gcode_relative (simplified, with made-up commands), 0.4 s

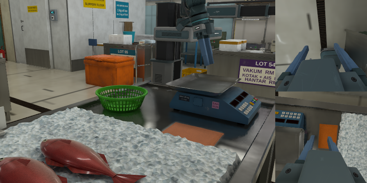R 461 -846 1037, 29 1 -96, 1 -100 0, 40. L 794 169 1028, 0 0 -100, 0 -100 0, 80. Camera 776 -1746 1168, -56 79 -26, 81 58 1

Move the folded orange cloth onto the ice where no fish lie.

T1 G91 G1 X-11.8 Y-93.3 Z13.2 A0.2 B-8.8 C0.6 S40.0
T2 G91 G1 X0.1 Y-0.6 Z0.1
